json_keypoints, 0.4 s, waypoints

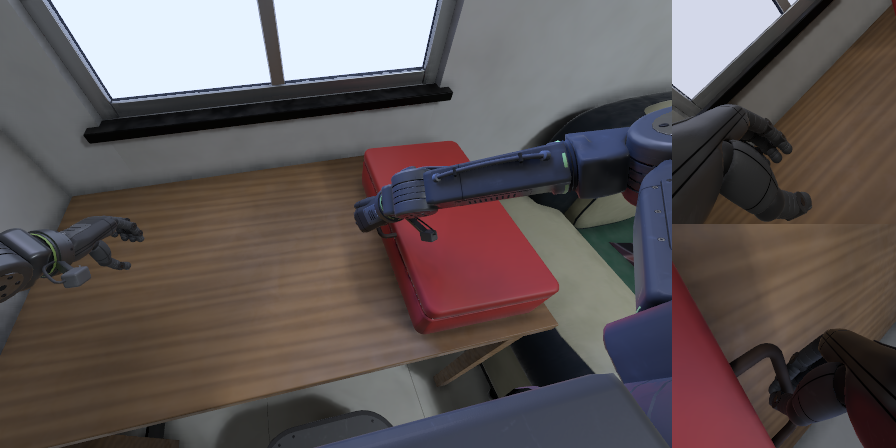R 520 -194 101, 60 -40 -69, 3 88 -47, 0, tips 13 37 103, 18 43 104, 4 48 105, -10 50 102, -23 44 92. L 485 282 174, 15 -13 -98, -95 25 -18, 39, tips 12 -13 105, 18 -65 105, 3 -65 106, -11 -65 102, -23 -67 92. Base. Head -12 52. Camera 128 -17 619, 60 -13 -79, -21 -98 0
{"right": {"points": [447.9, -147.0, 184.0, 519.6, -203.3, 105.4, 520.3, -185.6, 95.9], "thumb": [12.7, 36.8, 102.6], "index": [17.6, 43.4, 103.7], "middle": [3.7, 47.6, 104.7], "ring": [-10.3, 50.3, 102.0], "little": [-23.4, 44.3, 91.9]}, "left": {"points": [467.2, 297.7, 291.1, 456.7, 289.3, 168.3, 512.9, 274.4, 178.7], "thumb": [12.4, -13.3, 104.6], "index": [18.0, -64.9, 105.3], "middle": [3.1, -65.0, 105.6], "ring": [-10.8, -65.5, 102.3], "little": [-23.4, -67.2, 91.7]}, "base": [0.0, 0.0, 0.000], "head": [-0.211, 0.906]}

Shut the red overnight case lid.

{"right": {"points": [446.8, -145.8, 175.4, 518.5, -202.5, 97.0, 519.2, -185.0, 87.5], "thumb": [16.7, 52.5, 95.5], "index": [16.7, 37.3, 101.0], "middle": [3.7, 40.6, 100.7], "ring": [-10.6, 47.2, 101.3]}, "left": {"points": [466.5, 298.8, 291.5, 456.1, 290.0, 168.6, 512.6, 275.1, 179.3], "thumb": [12.5, -13.9, 104.6], "index": [18.0, -64.6, 105.3], "middle": [3.1, -63.6, 105.5], "ring": [-10.7, -65.3, 102.3], "little": [-23.4, -66.7, 91.7]}, "head": [-0.204, 0.907]}
